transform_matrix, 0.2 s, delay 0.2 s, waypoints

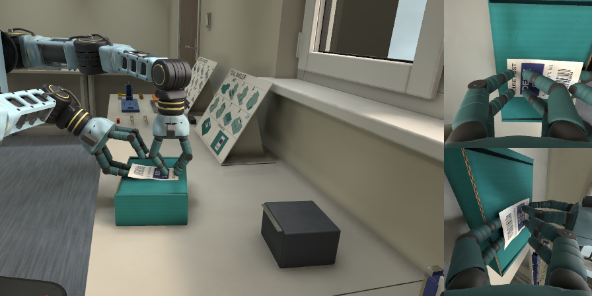R 512 -16 106, 82 10 -57, 57 7 82, 40, tips 18 -31 130, 19 25 131, -19 25 131, -19 -30 131. L 592 1 88, 1 0 -100, -98 -21 -1, 12, tips 19 14 131, 19 -13 131, -19 -13 131, -19 15 131. Base. Camera 760 -758 397, -6 95 -31, 100 8 6
right matrix: -0.123 0.566 0.815 0.512 0.992 0.067 0.104 -0.016 0.004 0.822 -0.569 0.106; gripper: 0.040; thumb: 0.018 -0.031 0.130; index: 0.019 0.025 0.131; middle: -0.019 0.025 0.131; ring: -0.019 -0.030 0.131
left matrix: 0.206 -0.979 0.008 0.592 -0.979 -0.206 -0.001 0.001 0.003 -0.007 -1.000 0.088; gripper: 0.012; thumb: 0.019 0.014 0.131; index: 0.019 -0.013 0.131; middle: -0.019 -0.013 0.131; ring: -0.019 0.015 0.131
base: 0.000 0.000 0.000

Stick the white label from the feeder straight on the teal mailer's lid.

right matrix: -0.123 0.569 0.813 0.512 0.992 0.068 0.102 -0.016 0.003 0.819 -0.573 0.107; gripper: 0.058; thumb: 0.018 -0.043 0.129; index: 0.019 0.031 0.131; middle: -0.019 0.031 0.131; ring: -0.019 -0.043 0.129
left matrix: 0.205 -0.979 0.001 0.592 -0.979 -0.205 -0.004 0.001 0.005 0.000 -1.000 0.084; gripper: 0.014; index: 0.019 -0.016 0.133; middle: -0.019 -0.018 0.133; ring: -0.019 0.014 0.131
